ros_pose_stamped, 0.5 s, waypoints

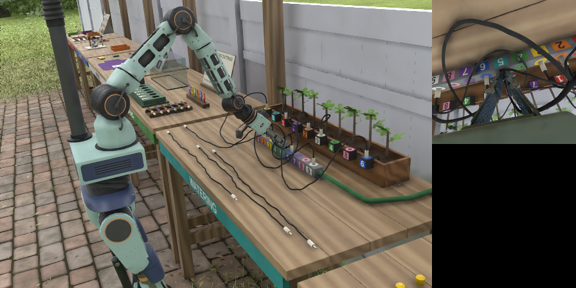R 666 0 926, 70 1 -72, 0 100 1, 10. Base. Camera -160 -1485 1595, 32 87 -36, 92 -38 -9
pose: {position: {x: 0.6659, y: 0.0004, z: 0.9261}, orientation: {x: 0.002, y: 0.926, z: 0.004, w: 0.377}}
gripper: {position: 0.0099}
base: {forward: 0.0000, left: 0.0000, turn_left: 0.000}

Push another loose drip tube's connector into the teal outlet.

pose: {position: {x: 0.6669, y: 0.0004, z: 0.9260}, orientation: {x: 0.002, y: 0.924, z: 0.006, w: 0.383}}
gripper: {position: 0.0241}
